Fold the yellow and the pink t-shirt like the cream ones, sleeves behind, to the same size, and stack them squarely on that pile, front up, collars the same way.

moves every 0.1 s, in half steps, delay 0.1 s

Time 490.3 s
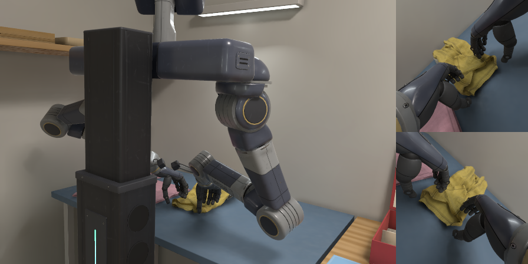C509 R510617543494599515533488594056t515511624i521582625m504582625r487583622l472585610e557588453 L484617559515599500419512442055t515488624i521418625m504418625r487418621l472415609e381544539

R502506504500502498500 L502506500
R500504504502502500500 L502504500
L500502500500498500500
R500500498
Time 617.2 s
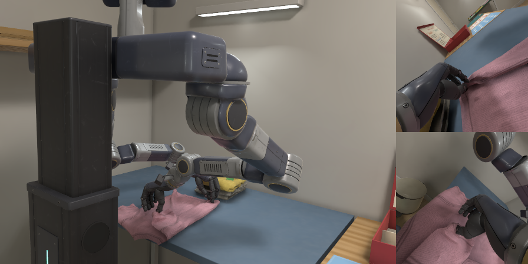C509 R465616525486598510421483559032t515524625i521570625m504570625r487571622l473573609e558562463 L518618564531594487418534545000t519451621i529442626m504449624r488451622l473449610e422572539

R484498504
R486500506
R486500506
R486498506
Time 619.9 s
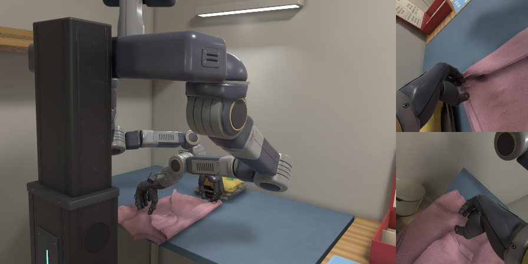C509 R460616527486598510421483559032t515524625i521570625m504570625r487571622l473573609e554562467 L515617565492599508413489548025t515474625i521433625m504433625r488433622l472430610e427560549

L488498504502500502500
L484500506
L486498506
L486498506
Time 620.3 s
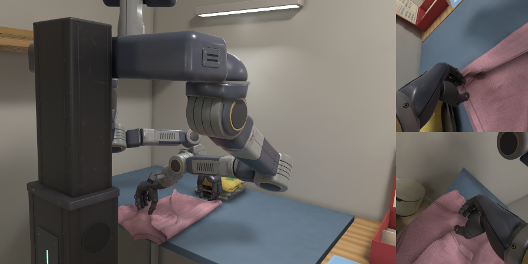C509 R460616527486598510421483559032t515524625i521570625m504570625r487571622l473573609e554562467 L513617566490599510413486548025t515474625i521433625m504433625r488433622l472430610e425560549

L486498506
L486498506
L486498506
hold
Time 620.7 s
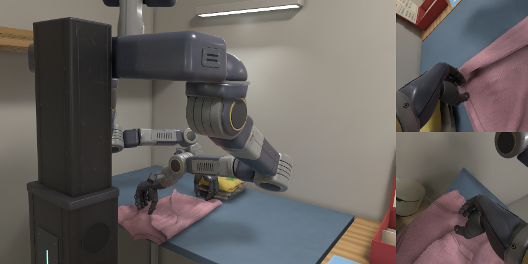C509 R460616527486598510421482559032t515524625i521570625m504570625r487571622l473573609e554562467 L510617568490599510413486548026t515474625i521433625m504433625r488433622l472430610e423560549

hold
hold
hold
R498494498t500492500i500508500m500508500r500508500l500508500 L498492498
R496488500498502498500 L496486500500502498500
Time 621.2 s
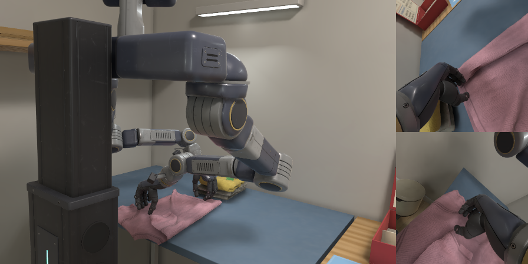C509 R460616527486598510421483559032t515523625i521570625m504570625r487571622l473573609e554562467 L509617568490599510413486548026t515474625i521433625m504433625r488433622l472430610e422560549

R492482502498506498500t500493500 L494478502e494488506
R488478504498508498500 L492474502498500498500t500503500i500496500m500496500r500496500l500496500e492486508
R484482506498508496500 L488476504498500496500t500507500i500493500m500492500r500492500l500493500
R482488508498508494500 L484480506498502496500m500493500r500493500
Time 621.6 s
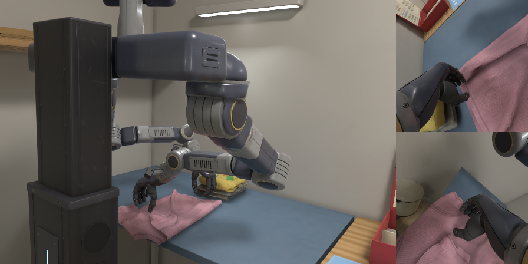C509 R458612529488599509423485562047t515516625i521578625m504578625r487578622l472581609e551562470 L507612569492599509414488549029t515475625i521431625m504431625r488431622l472428610e420558550

R478494510496508494500 L480484510498502496500i500496500
R474494512496510494500 L478488512498502496500
R472496514498510494500 L474492514498502494500
R472496514498510494500 L472492518498502494500
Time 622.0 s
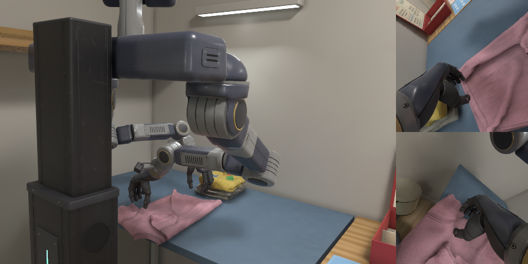C509 R452611531494600507427491568048t515515625i521578625m504578625r487578622l472581609e544561475 L503609572495600507414492551040t515480625i521426625m504426625r488425622l472424610e416558549

R472496514498510494500 L470492518498502496500
R472496514498510494500e464486528 L468494518498502496500
R472498516498510496500e462484526 L470496518498502494500
R472498516498510496500 L470498518498502494500
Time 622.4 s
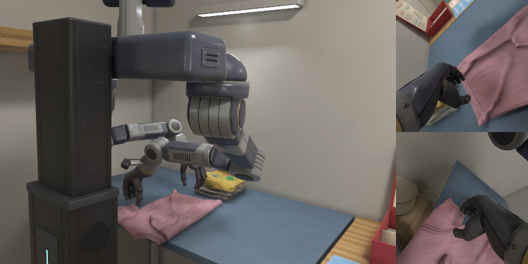C509 R446610535499600505433495574048t515515625i521578625m504578625r487578622l472581609e535558481 L496608576500600506415497552040t515480625i521426625m504425625r488425622l472424610e412559547

R474500514498510494500 L472500518498502496500
R476502512498510494500 L474502518498502496500
R478506512498510496500 L476504516498502494500
R478512512498510496500 L476510516496502494500
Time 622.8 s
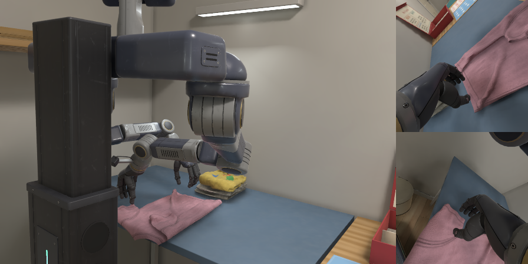C509 R440611539503600503438500579048t515515625i521578625m504578625r487578622l472581609e526557485 L490608581504600504415501553040t515480625i521426625m504425625r488425622l472424610e409560546

R480516508498508496500 L478514514496500496500e496498500
R484514506498508498500 L482514510498500496500
R488510506498506498500 L486510508
R492508504500504498500 L490508504500502498500
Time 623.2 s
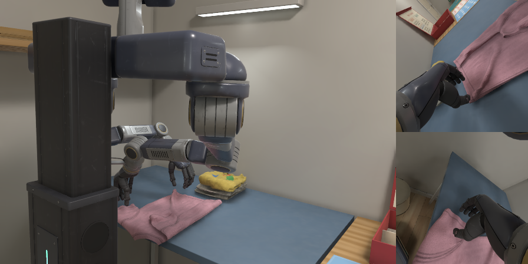C509 R436614541506600500444503583048t515515625i521578625m504578625r487578622l472581609e519556486 L486612584508600501416506554040t515480625i521426625m504425625r488425622l472424610e409560546

R496504500
L500500498
hold
hold
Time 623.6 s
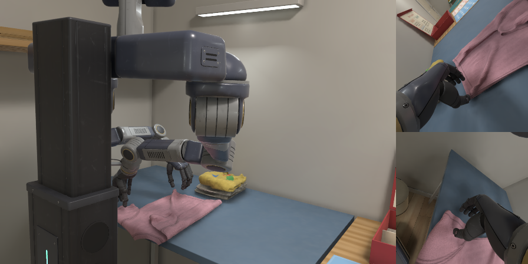C509 R436615542506600500445503583048t515515625i521578625m504578625r487578622l472581609e518556486 L485613585509600501416507554040t515480625i521426625m504425625r488425622l472424610e409560545

R500500496 L496500498500498502500
R498504496 L490502500498498502500
R498506494 L488504500498498502500
R498506494498500502500 L490508500498496502500
R498506494 L494510498
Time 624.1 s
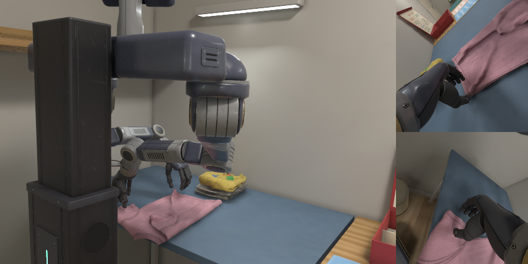C509 R435617541506600499445504583048t515515625i521578625m504578625r487578622l472581609e518557486 L482614585507600500415506552040t515480625i521426625m504425625r488425622l472424610e408560545

R498506494 L496512496
R496506492 L498514496
R496506492 L500514498
R498506494 L500512498
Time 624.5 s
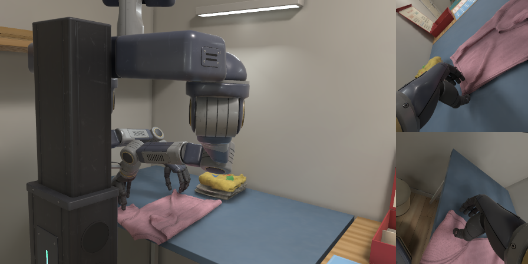C509 R434618540505600499445504583048t515515625i521578625m504578625r487578622l472581609e518558485 L482617585507600500415506552040t515480625i521426625m504425625r488425622l472424610e409562544

R498504494500500502500 L500510496
hold
R500500498500500500500
L500498498
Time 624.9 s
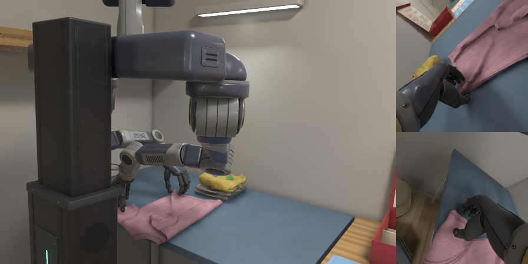C509 R434619540505600499445503583048t515515625i521578625m504578625r487578622l472581609e518558485 L482619585507600500415506552040t515480625i521426625m504425625r488425622l472424610e409562544

hold
hold
R500500496 L500500496
R502502496 L500504496
R502504496 L502506498
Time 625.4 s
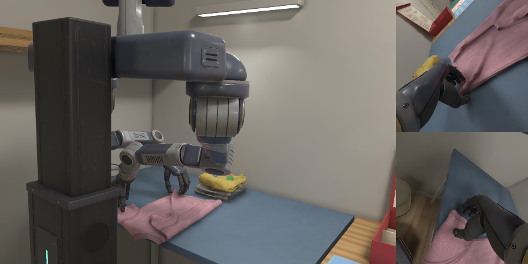C509 R434619540505600499445504583048t515515625i521578625m504578625r487578622l472581609e517559485 L482619585507600500415506552040t515480625i521426625m504425625r488425622l472424610e409563544

R500506498 L502506498
R500506498 L500506496
R500504498 L500506496
R502506498
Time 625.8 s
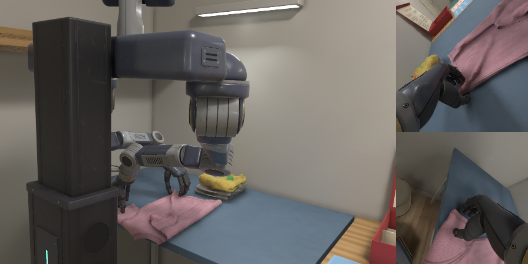C509 R434620540505600499445503583048t515515625i521578625m504578625r487578622l472581609e517559485 L482620585507600500415506552040t514481624i521426625m504425625r488425622l472424610e410563544

R502508498i500501500 L500506498
Lt501500500
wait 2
Rt500501500r500497500l500497500 L500508498t501499500m500501500r500504500l501503500
R504506494t501506499i500498500m500499500r500494500l500494500 L500508496t501494500i500503500m500502500r500506500l501506500
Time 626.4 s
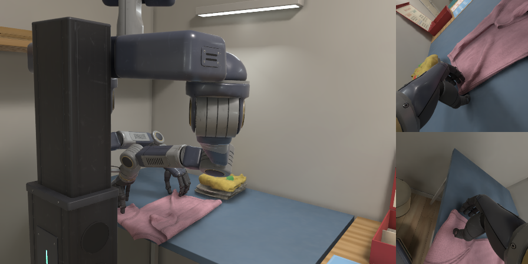C509 R434621540504600500445503583048t515515625i521577625m504578625r487578622l472581609e517559485 L482620585507600500415506552040t515481624i521426625m504426625r488425622l472424610e410563544

R504506492t501512499i500495500m500497500 L502506494t501489498i500506499m500503499
R506506492t502521496i500489499m500494499 L504506494t501480495i500510498m500505498
R506506492t501521495i500487498m500493498r500498500l500498500 L504506494t502478495i500510498m500506499r500503500l500502500
R506506490t502527490i500481496m500490497r500496500l500496500 L504502494t502480494i499511498m500507499l500502500
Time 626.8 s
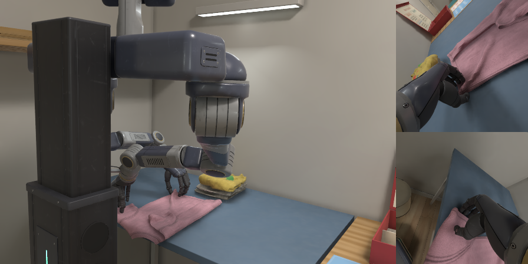C509 R434621539504600500445503583028t516530622i521572625m504574625r487573622l472575609e518560484 L483621585507600500415506552021t516468622i521433624m504430624r488431622l473429610e410563544

R506504490t501518493m500491498r500494500l500494500 L502502494t501486496i499510498m500506499r500504500l500503500
R506504492t501509498i500492499m500493500r500494500l500494500 L502504496t500492498m500506499r500505500l500505500
R504502494t500500502r500494500l500494500 L502502496t500499501i500504500r500505500l500505500
R504504492t500497503i500497500r500495500l500495500 L504504496t500501502i500503500m500502501r500505500l500505500
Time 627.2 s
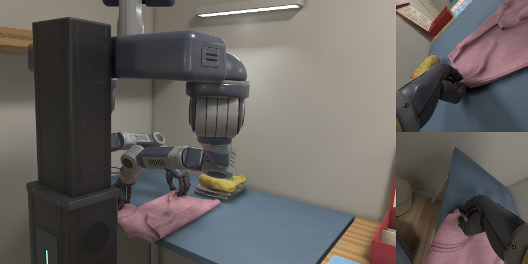C509 R435621538504600499445503583001t517547618i521561623m504564623r487566622l472568609e519560484 L483621584507600500415506552000t517454618i520440623m504437623r488436622l473434610e410563544

R506508492t499496503i500497500m500498501r500495500l500495500 L504506496t499503502m500501501r500504500l500504500
R506508490t499496503r500496500l500496500 L504506496i500501500m500501501r500504500l500504500
Rt500498501l500497500 L504506494t500501501
R506508490t500501500i500497500m500498500r500497500l500497500 Lm500500501
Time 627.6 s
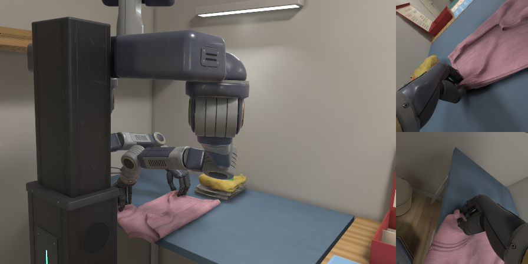C509 R436621537504600500445503583004t516542621i521560623m504562624r487561622l472563609e520561483 L484621584508600500415507552001t516458621i520443623m504440623r488441622l473439610e411564544

R506508490t500503499i500496500m500497500 L504504496t500498500i500501501m500500501r500501500l500501500
R506508490t501509497i500493499m500496499 L504506494t501492497i500504500m500502500r500501500l500501500
R506508490t501513494i500491497m500495498r500498500l500499500 L504506494t501488496i500506499m500503500r500502500l500502500
R506508490t502518492i499488496m500494498l500498500 L504504494t502485494i500507498m500504499
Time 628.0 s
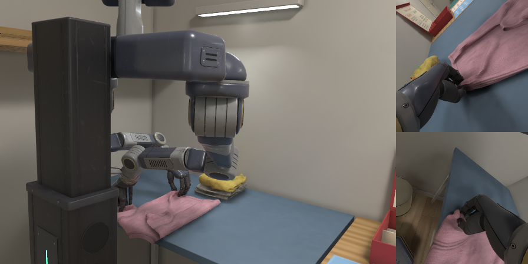C509 R436621536504600500445503583001t516543621i521559624m504560624r487558622l472560609e521561483 L485621583508600500415507552000t516458622i520444623m504442623r488442622l473440610e411564544

R506508490t502520490i499486495m501494498r500498500 L504504494t502481492i500509497m500504499r500502500l500502500
R506508490t503522489i499485495m501494498 L504506494t503475487i500514494m500506498r500502500l500502500
R508508490t503523488i499483494m501493498r500498500l501498500 L504506494t503474486i499515494r500502500l500502500
R506508492i499482493m500492497 Lt503474486i499516494m501505498r500502500l500502500
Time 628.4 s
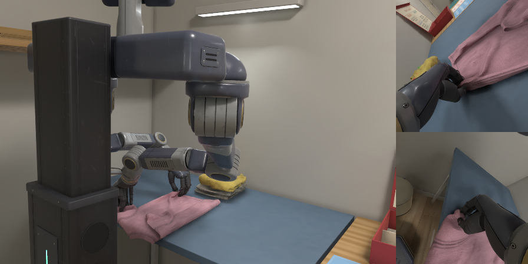C509 R437621535504600500445502583000t516545621i521559624m505558624r487557622l472558609e522562482 L486621583508600500415507552000t516456621i522444624m504446623r488445622l472443610e411564544

R504508494t504523487m500491497r500498500l500498500 Lm501505498
Rt504524487i499481493r500498500l500498500 Lt504474486i499517493r500502500l500502500
Lm500506498
Rm500491496r500498500 Lt503474486
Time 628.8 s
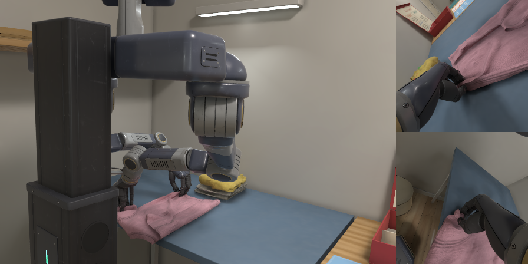C509 R437621535504600500445502583000t515545621i520558625m504557625r487554622l472556609e522562482 L486621583508600500415507552000t516456621i522444624m505446623r488447622l472445610e411564544

Rt504525486i500480492l500499500 Li498518493
Lm500506497r500501500
Lt503473486l500501500
Rt504525486m501491496r500499500l500499500 Lm501507497
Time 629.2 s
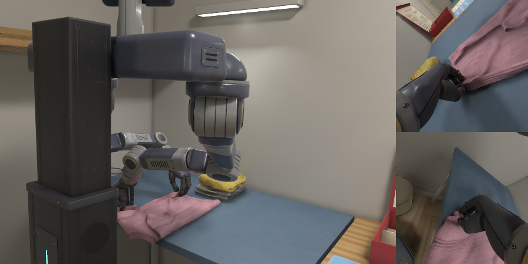C509 R437621535504600500445503583000t515546621i524556625m503557624r487553622l472555609e522562482 L486621583508600500415507552000t516455621i524444625m504446624r488448622l472446610e411564544

Lm501507497r500501500
Lt503473485i496518492l500501500
R502504494 Li496519492m500508496
R502490494 L498504496r500501500
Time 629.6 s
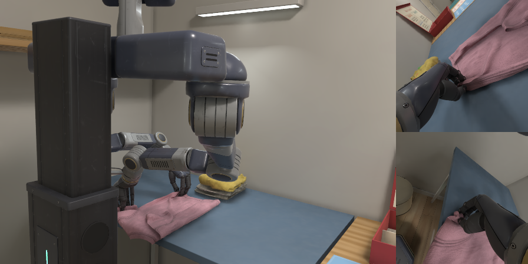C509 R438621535504600499445503583000t516546621i524556625m504557624r487552622l472554609e522562482 L486621583508600500415507552000t517454621i527445625m504446624r488449622l472447610e411564544

R504474494500498500500 L498500496l500501500
R506466494 L498496498i491515493m501509496
R510468492502496502500 Lr500501500
R512472490502494504500 L500494496i491516493
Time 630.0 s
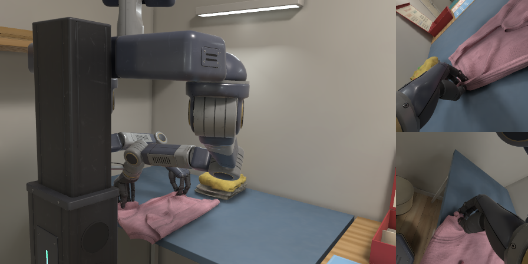C509 R439614534503600500443502582000t516546621i524556625m504557625r487552622l472554609e525561482 L486620583507600499415506552000t516452621i527446625m504446625r488450622l472448610e411564544

R514476488504494504500 L500492496
R518476484504494504500 L500494498i494518492
R520478482504492504500 L500494498i497520491
R522480482504490504500e538498488
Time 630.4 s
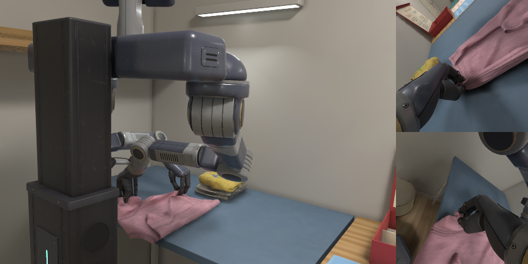C509 R443610531500600503439498579000t516546621i524556625m504557625r487552622l472554609e532561480 L486619583507600500415506552000t513452621i522444626m504445625r488451622l472448610e410564544

R524480482506490506500e540498486 L502496496502500502500l500501500
R526480482506490506500 L506496494502500504500
R528484478506490506500 L508494494502500504500m501513494
R530486478506488508500 L510492492504502506500
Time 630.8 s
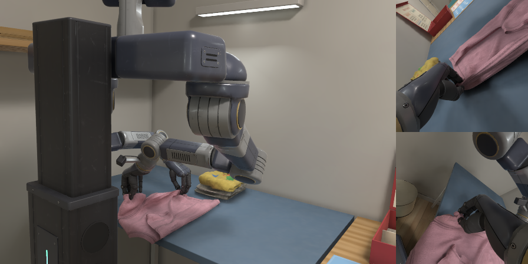C509 R448606528495600508433491574000t516546621i524556625m504557625r487552622l472554609e541562476 L487619582505600501415504552000t510452620i517443626m503443626r488451622l472449610e411563544

R530488478506488508500 L510490490506502508500
R532490476506488508500 L512488488506500508500
R532492476506486508500 L514488488506500508500
R532494476506486508500 L514490488506502510500
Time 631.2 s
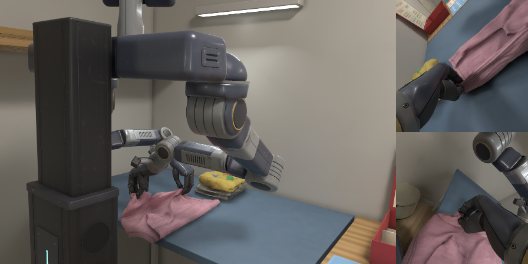C509 R455603523488599512427483566000t516546621i525556625m504557625r487552622l472554609e552563468 L489617581499600505415496553000t510452620i517443626m503443626r488451622l472449610e411562545

R532496476506488506500e544492466 L516492488506502510500
R532500478506488506500e542488468 L518492486508500510500
R532502478508488508500e542486466 L518494486508500512500
R530504478506488508500e540484466 L516496486508502512500
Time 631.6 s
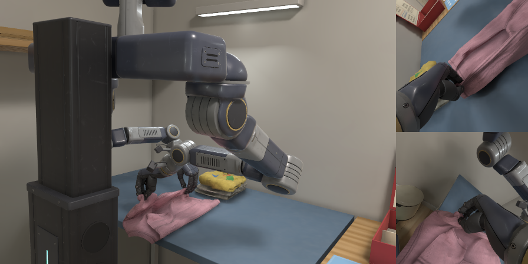C509 R462603519481597516422475558000t516546621i525556625m504557625r487552622l472554609e561562459 L493615578490599510416486553000t510452620i517443626m503443627r488451622l472449610e414559548

R530504480506488506500e536480472 L518496486508502512500
R528508482506490506500e532476476 L518496486508502512500
R524510480504490506500 L516498488508502510500
R522512482504490506500 L514500488506500510500
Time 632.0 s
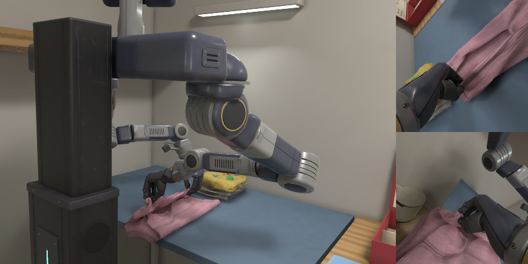C509 R468605515475595518419469550000t516547621i525556625m504557625r487552622l472554609e568557454 L496615576482597516419476553000t510452620i517443626m503443627r488451622l472449610e418557550

R520514484504490504500 L514502488506500510500
R518516486504492504500 L512504490506502508500
R516520488502494504500 L510504490504502506500
R512522488502496502500 L508506492504500506500
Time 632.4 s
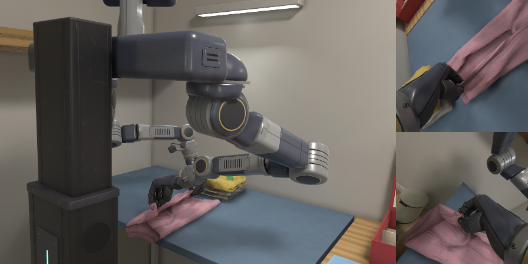C509 R472609513470594519417465544000t516547621i525556625m504557625r487552622l472554609e572551452 L499616574475595520421468552000t510452620i517443626m503443627r488451622l472449610e422556551

R508522490502496502500e502504492 L506508492504500506500
R504524492e498516488 L504508494
R502524496502498500500e494524484 L502508496
R500516496e494520488
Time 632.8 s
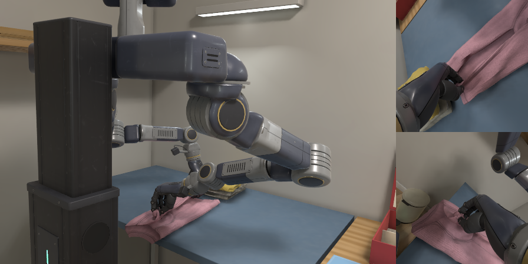C509 R474614512469593519417464542000t516547621i525556625m504557625r487552622l472554609e572554449 L500618574473594521422465552000t510452620i517443626m503443627r488451622l472449610e424556551

Re498508496
hold
hold
hold
hold
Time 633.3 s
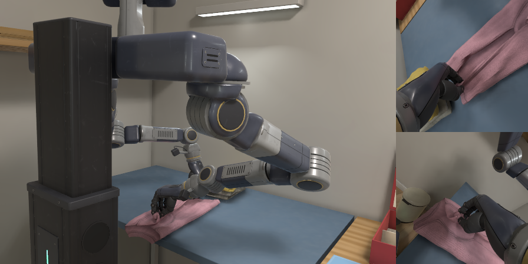C509 R474615512469593519417464542000t516547621i525556625m504557625r487552622l472554609e572555449 L500618574473594522422465552000t510452620i517443626m503443627r488451622l472449610e424556551

R496498500 L498500500
R492498502 Le502492504
R492498504 L496498500
R492500504t504524487 Lt509476487
R496500500496500494500t503516492i496487494m501494497r500502500l500502500e500466536 L500500498496500496500t508484492i503517493m502509495r500498500l500497500
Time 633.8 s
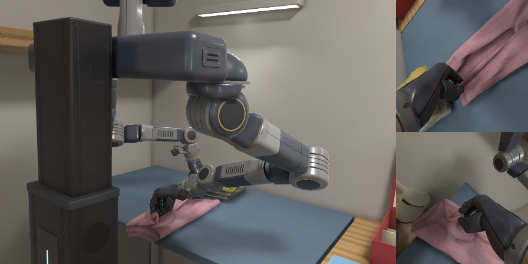C509 R473615513469593519417464542000t516547621i525556625m504557625r487552622l472554609e571555451 L499618574473594522422465552000t510452620i517443626m503443627r488451622l472449610e423555552

R498498496492502486500t501500500i497496498m501500499r500506500l500506500e500442556 L502500496494500490500t506500500i503507497m502504497r500493500l499494500
R498496496490502482500t500486503i498505500m500505500r501508499l500507500 L502498498492500486500t505515504i502497500m501497499r500487501l500491500
R498496496490502482500t500485504i498504501m500504501r500507500l500506500 L504498496490500486500i500498499m500499498r500492500l500492500
R500496496490502484500t500482503i498509501m500507501r500508500l500507500 L504498496492500486500t503519504i500493500m500494499r500492500l502493499
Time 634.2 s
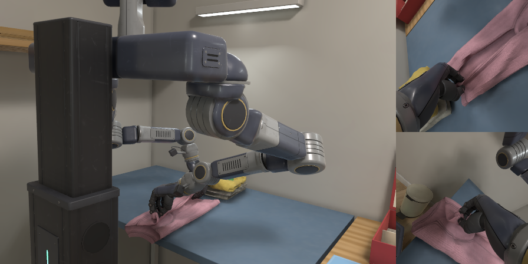C509 R473615512480597514414475544004t515540622i522558625m504559624r487558621l472560609e570547460 L500618574480597516419475554001t514458622i521442625m504442625r488442622l472442610e421558550

R500496496490502484500t500491501i499505500m500504500r500505500l500506500 L504496498492500486500t501509502i501496500m500496500r500497499l501495500
R500498496490500482500t500495500i499505500m500505500r500505500l500507500e486480532 L504498498492500486500t500505500i500495500m500495500r500495500l500494500
R500498498490500482500i500502500m500502500r500503500 L504498496492500486500t500502499i500497500m500497500l499495500
R500496498490502482500t500497500i500504500m500504500r500504500l500504500 L504496496492500486500i500496500m500497500r500496500l500495500
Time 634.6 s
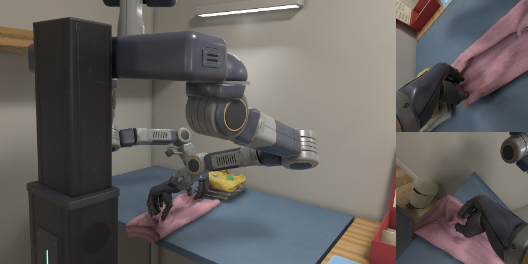C509 R473615512493600506412491546023t515528624i521565625m504565625r487565622l472567609e567544466 L502618573491599510417487555019t516471625i521437625m504436625r488436622l473435609e419561548

R500496498490502482500t500497500m500503500r500504500l500503500 L502498496490500486500t499503500i500496500m500496500r500496500l500496500
R500498496490500482500t500496500i500504500m500504500r500504500l500504500 L502498496490500486500
R500498496490502484500 L504496496492500486500t500503500i500497500m500497500r500497500l500497500
R500496496492502484500 L504496496492500486500
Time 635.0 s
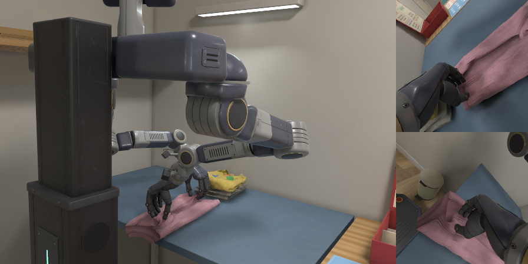C509 R474614511507600498412507547030t515524624i521569625m504569625r487570622l472572609e562540473 L503618573502600503417500555026t515474624i521432625m504432625r488432622l472430609e418564546

R502496496492500484500 L504496498492500488500t500502500
R506498494494500490500 L504496498492500488500
R512500490 L504496496492500488500
R516500486 L506496492494500492500
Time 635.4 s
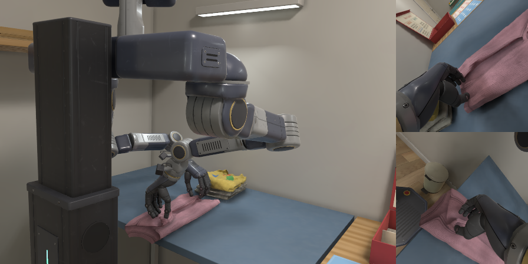C509 R475614511516599493413517547032t515523624i521570625m504570625r487571622l472573609e560538475 L504617572512599496417512555030t515476624i521431625m504431625r488430622l472428609e418566544

R516500488e514492490 L508498490
R516500488 L510500490
R514498488 L510498492
R514498488 L510498490
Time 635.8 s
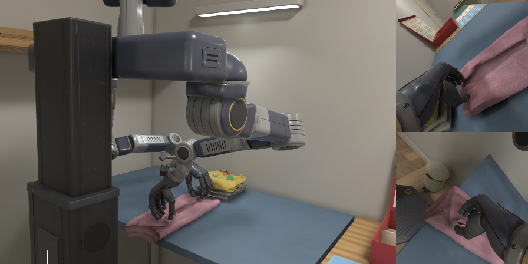C509 R479614508516599493413517547032t515523624i521570625m504570625r487571622l472573609e563536473 L506617571515599495418515555030t515476624i521431625m504431625r488430622l472428609e419567544

R516500488 L510498490
R516500488 L510498490e506494506
R516500488 L510498492
R514500488 L510498492
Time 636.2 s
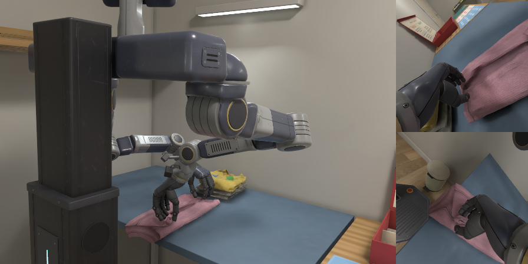C509 R482614506515599493413517547032t515523624i521570625m504570625r487571622l472573609e567536470 L508617569515599495418515555030t515476624i521431625m504431625r488430622l472428609e420566544

R514500488 L510498490
R516498488 L510498490
R514498490 L508498492
R508500492 L506498494
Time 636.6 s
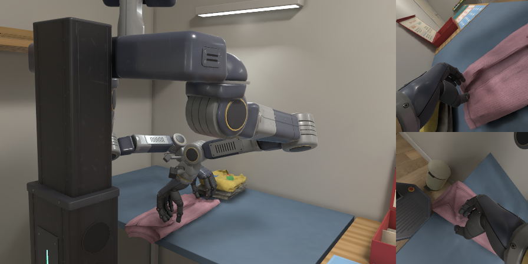C509 R486614504516599493413517547032t515523624i521570625m504570625r487571622l472573609e569536467 L510617568515599495418515555030t515476624i521431625m504431625r488430622l472428609e421566544

hold
hold
hold
hold
hold
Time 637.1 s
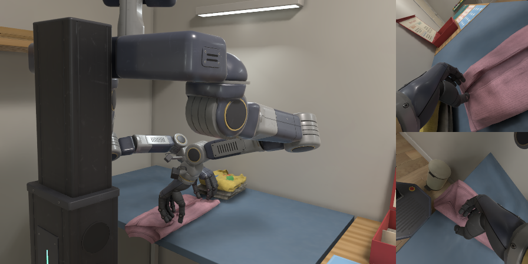C509 R486614504516599493413517547032t515523624i521570625m504570625r487571622l472573609e569536467 L511617568515599495418515555030t515476624i521431625m504431625r488430622l472428609e421566544

R502490498t500497500i500503500m500503500r500503500l500503500 L498494498t500503500i500496500m500496500r500496500l500496500
R504480500502502502500 L498486498
R506472500504502504500m500502500 L496478498t500503500i500497500
R508468502504502506500t500499500e516482484 L496474498
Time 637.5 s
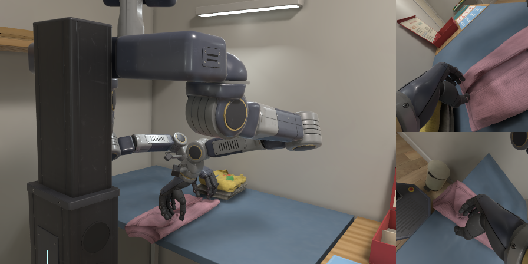C509 R487609504513599495414514548037t515521624i521573625m504573625r487573622l472576609e571534465 L510614568515599495418515555036t515479624i521427625m504427625r488426622l472425609e420566544

R510476508504504506500e514484486 L494478500
R514486514504506506500 L490484502
R518492522504506508500 L484486506498500500500
R524494528504506506500 L480488510
